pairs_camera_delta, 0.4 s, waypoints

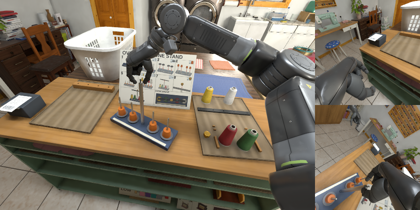R -64 -87 494, -4 66 75, -100 -1 -4, 10, tips 15 29 123, 16 65 125, 6 43 74, -10 40 66, -21 39 59. L -536 181 382, 26 43 87, 79 43 -45, 26, tips 15 -19 124, 15 -75 126, 7 -43 74, -10 -41 66, -21 -39 60. Base. Head -22 36. Camera 1337, 3 -75 -66

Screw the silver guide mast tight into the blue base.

R: position x=-1 y=+7 z=+22 rotation rx=-7.8 ry=-0.2 rz=-0.2 grip=+6 thumb thumb_x=+0 thumb_y=-4 thumb_z=+1 index index_x=-1 index_y=+4 index_z=+1 middle middle_x=+0 middle_y=+0 middle_z=+0 ring ring_x=+0 ring_y=+0 ring_z=+1 little little_x=+0 little_y=+0 little_z=+1 | L: position x=+0 y=+0 z=+0 rotation rx=-0.1 ry=+0.0 rz=+0.1 grip=+1 thumb thumb_x=+0 thumb_y=+0 thumb_z=+0 index index_x=+0 index_y=+0 index_z=+0 middle middle_x=+0 middle_y=+0 middle_z=-1 ring ring_x=+0 ring_y=+0 ring_z=+0 little little_x=+0 little_y=+0 little_z=+0 | base forward=+0 left=+0 turn_left=+0.0 | head pan=+0.6 tilt=-0.1
